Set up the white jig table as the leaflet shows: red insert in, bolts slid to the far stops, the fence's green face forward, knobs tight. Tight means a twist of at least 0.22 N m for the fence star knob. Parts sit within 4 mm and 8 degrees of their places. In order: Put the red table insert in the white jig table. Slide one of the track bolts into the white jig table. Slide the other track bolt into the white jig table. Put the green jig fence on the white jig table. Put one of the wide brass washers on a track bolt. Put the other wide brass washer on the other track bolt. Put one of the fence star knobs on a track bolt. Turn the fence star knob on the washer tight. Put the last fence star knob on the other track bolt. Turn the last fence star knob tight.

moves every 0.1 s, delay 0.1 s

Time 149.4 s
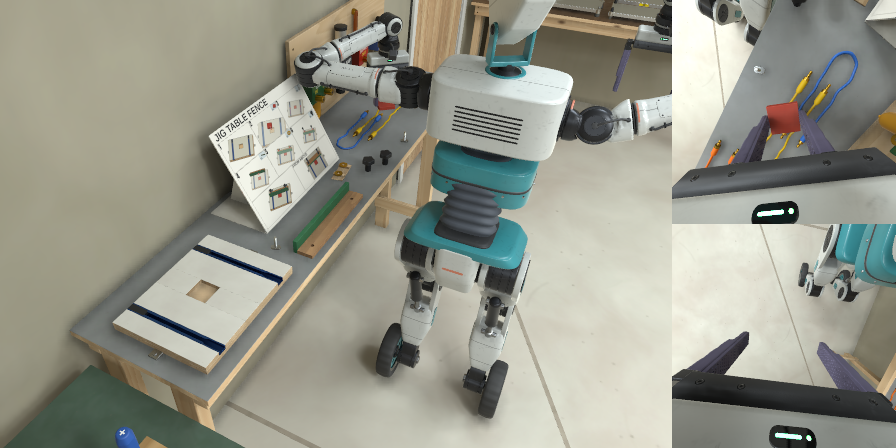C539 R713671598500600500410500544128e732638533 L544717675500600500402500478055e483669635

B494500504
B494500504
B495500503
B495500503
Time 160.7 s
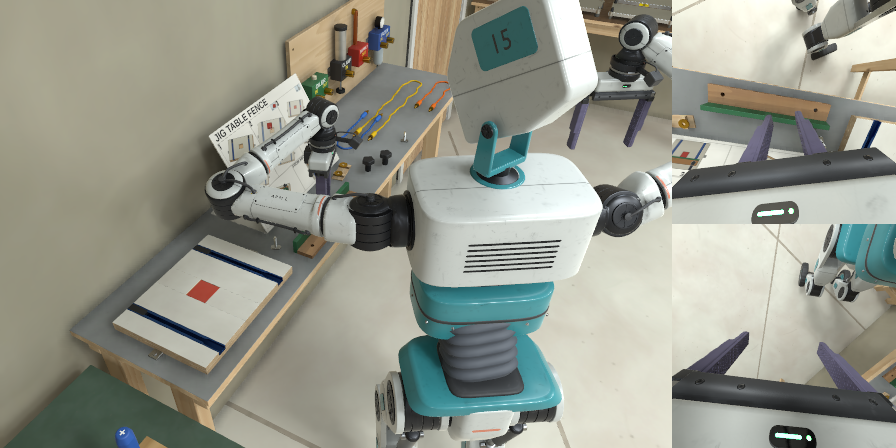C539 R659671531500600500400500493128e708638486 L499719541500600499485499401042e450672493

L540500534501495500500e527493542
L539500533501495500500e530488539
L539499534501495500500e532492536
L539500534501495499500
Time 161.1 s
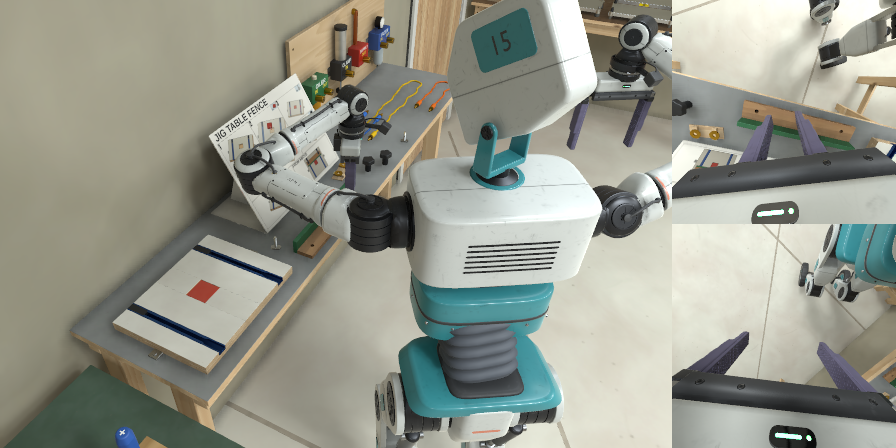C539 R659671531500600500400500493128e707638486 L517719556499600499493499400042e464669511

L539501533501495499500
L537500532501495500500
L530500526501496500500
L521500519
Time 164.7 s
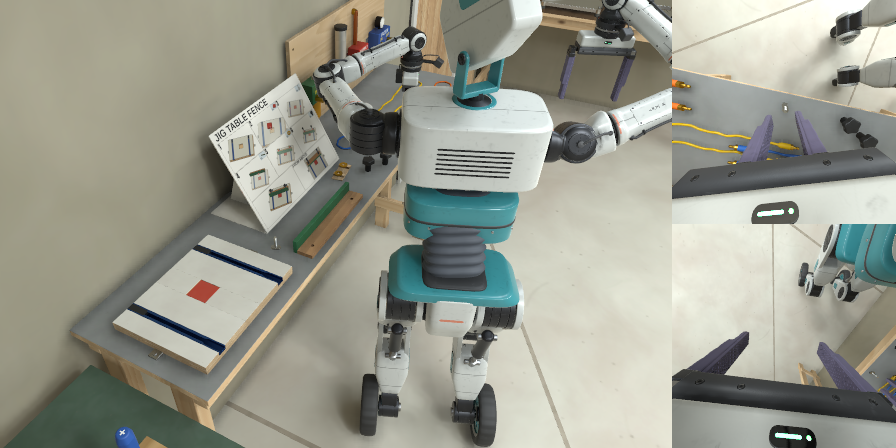C539 R673671593500600500401500510128e713638539 L561723655500600500489500401042e498671617

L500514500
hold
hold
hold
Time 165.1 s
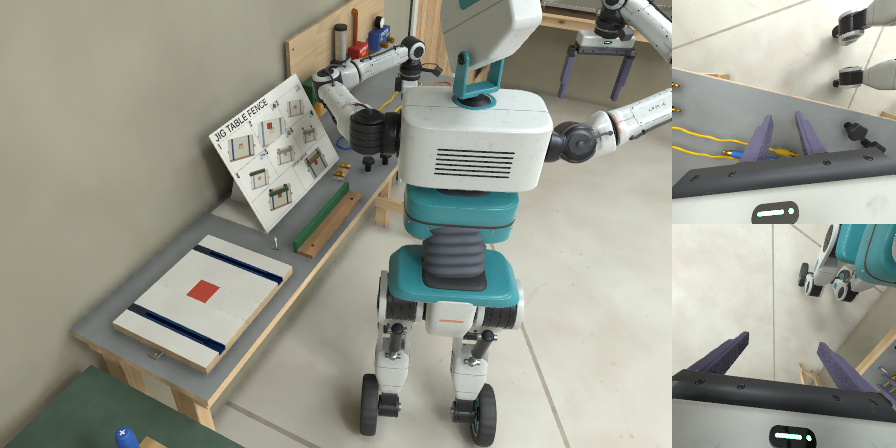C539 R674671593500600500401500510128e713638539 L561728655500600500489500401042e498673617

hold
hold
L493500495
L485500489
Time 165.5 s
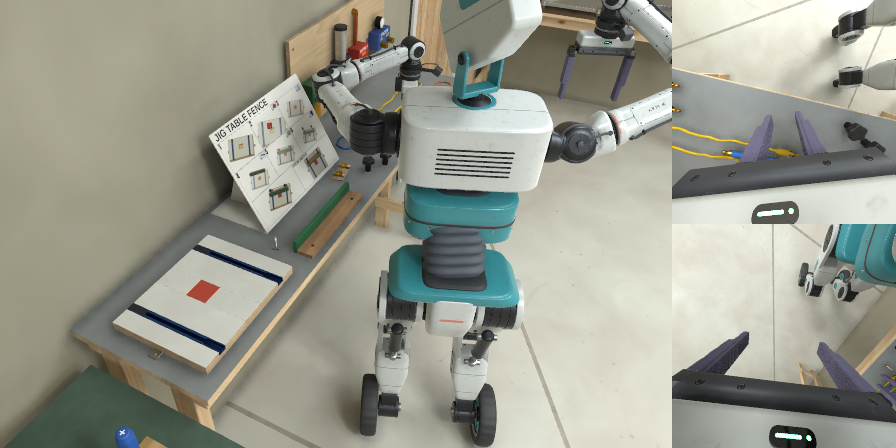C539 R674671593500600500401500510128e713638539 L561728655500600500489500401042e496673616

L479500485
L478500485
L481500487
L485500490
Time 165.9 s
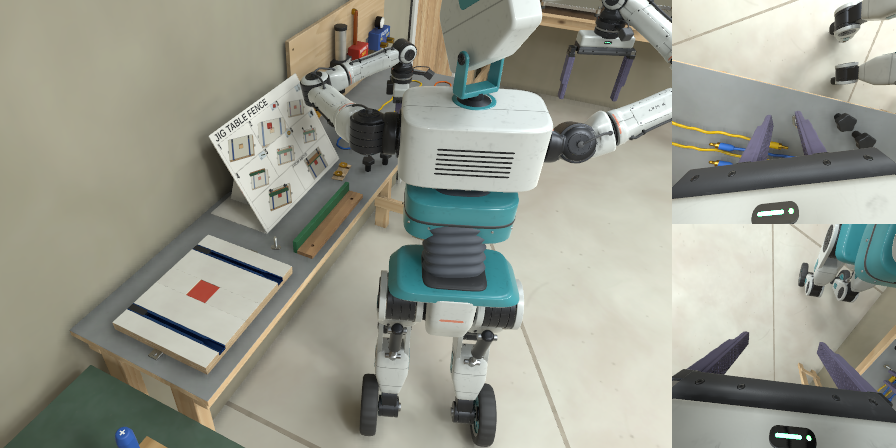C539 R673671593500600500401500510128e713638539 L552728648500600500489500401042e486674612

L492500494
hold
hold
hold
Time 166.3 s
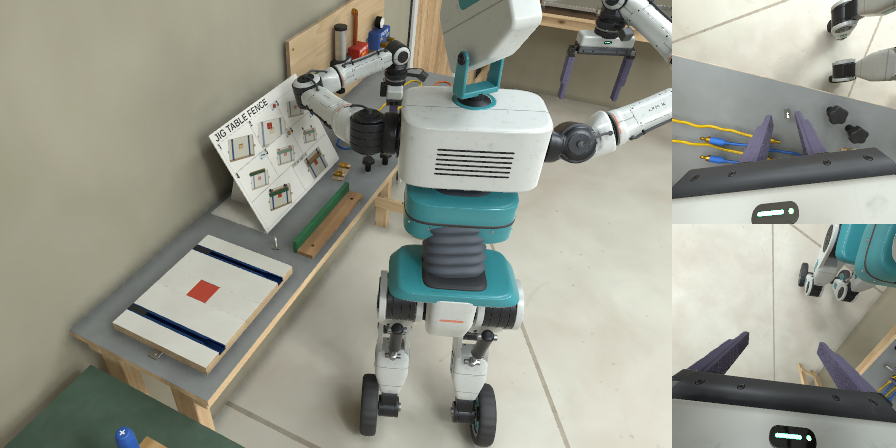C539 R674671593500600500401500510128e713638539 L549728646500600500489500401042e484674611

L496503498500503500482
L493507496500506500500
L494512497500505500500
L496515499500503500500
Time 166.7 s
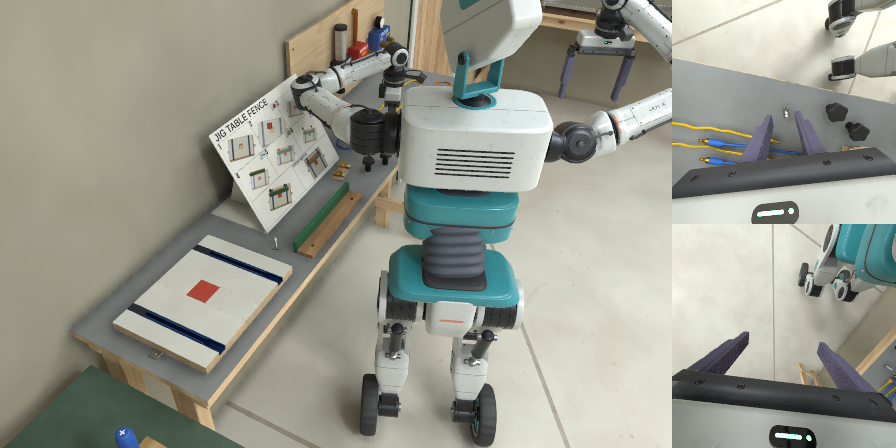C539 R673671593500600500401500510128e713638539 L547730645500600500483500401034e482676609

L498516500
L500515499
L500509500
L500503500
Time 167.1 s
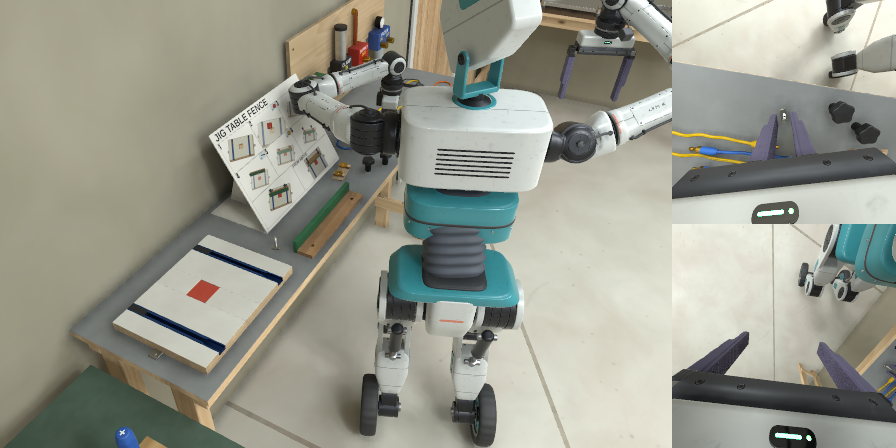C539 R674671593500600500401500510128e713638539 L546737645500600500482500402024e481678608

hold
L500500500500500500476
Le499496500
hold
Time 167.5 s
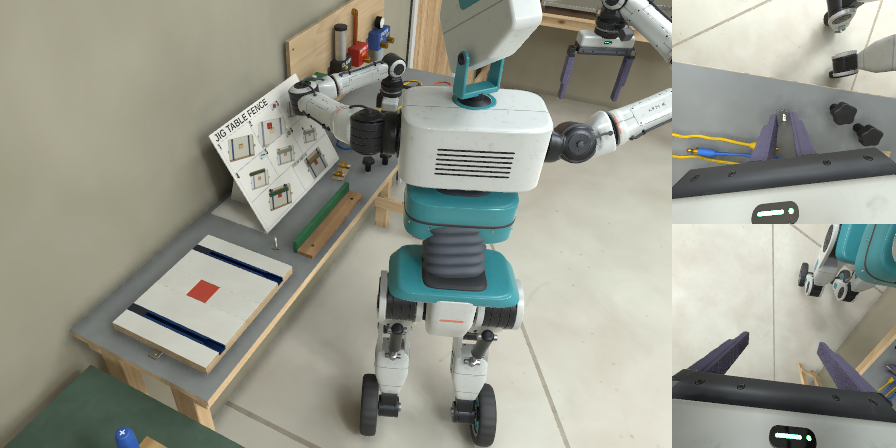C539 R674671593500600500401500510128e713638539 L546737645500600500482500402022e481678608

hold
hold
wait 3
L500486500
L500471500500501500500
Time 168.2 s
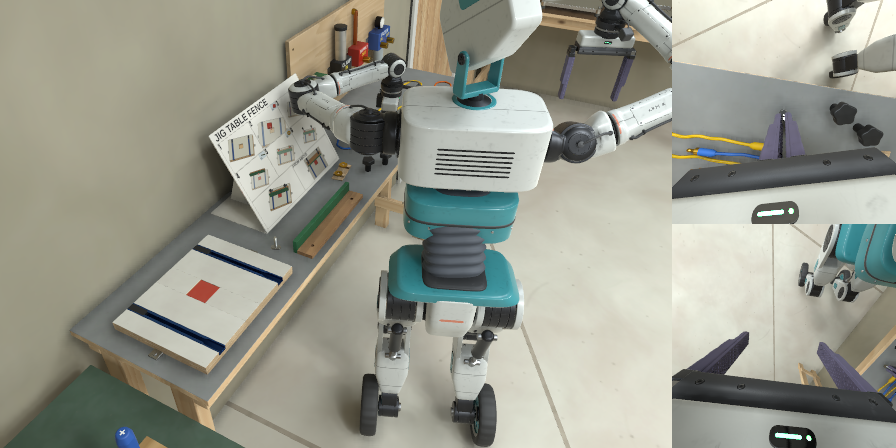C539 R674671593500600500401500510128e713638539 L546736645500600500482500402006e481676608

L498459498500504500500
L495455497499507500500
L491465495499511500500e493479497
L487479493500515500500e488481492
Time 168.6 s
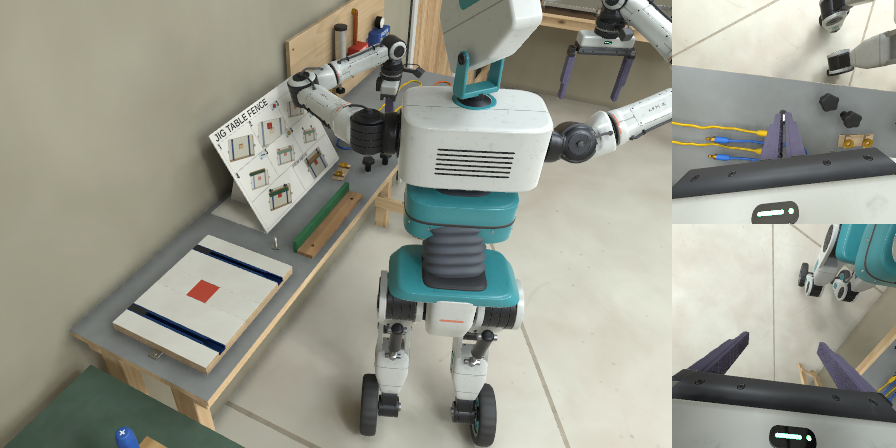C539 R674671593500600500401500510128e714638539 L545718644501600500474500404006e480668608

L486491491500518500500e487490491
L486498491499518500500e486497490
L486500492499518500500
L486500493500517500500
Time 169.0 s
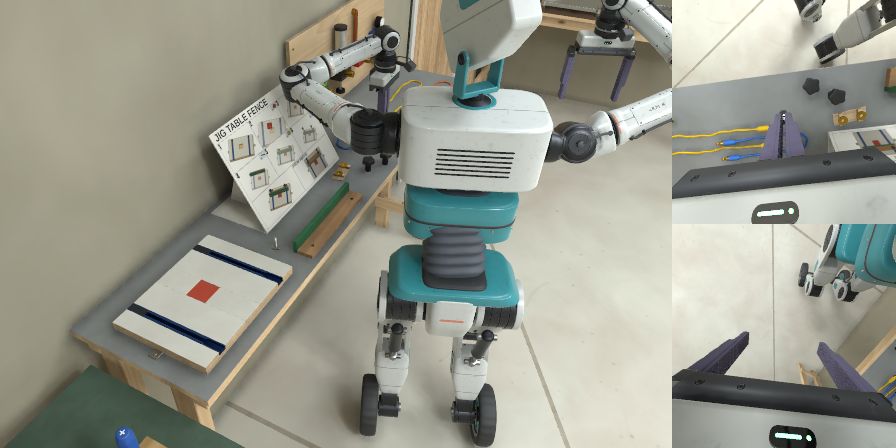C539 R674671593500600500401500510128e713638539 L538715640501600500449500414006e474666604

L489500494500513501500
L492500495500509501500
L496500498500505500500
hold
